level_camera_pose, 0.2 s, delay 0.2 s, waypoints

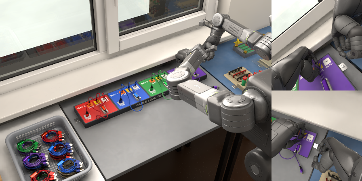R 369 1098 1450, -3 62 -78, -39 71 58, 9, tips 18 30 106, 17 64 108, 6 43 74, -10 40 66, -21 39 59. L 263 1119 1454, 1 98 19, 42 17 -89, 0, tips 16 -37 106, 19 -53 108, 7 -45 63, -10 -42 57, -22 -42 51. Base. Camera 1160, 0 67 75, 100 0 0
R592774612497562422461571558009t500500500i500500500m500500500r500500500l500500500 L566780613501598519542517411000t500500500i500500500m500500500r500500500l500500500 B500500500

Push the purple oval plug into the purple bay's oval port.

R592775612497562422461571558009i500501500 L566780613508597521553513416000t503487493i503511493r499500500 B500500501
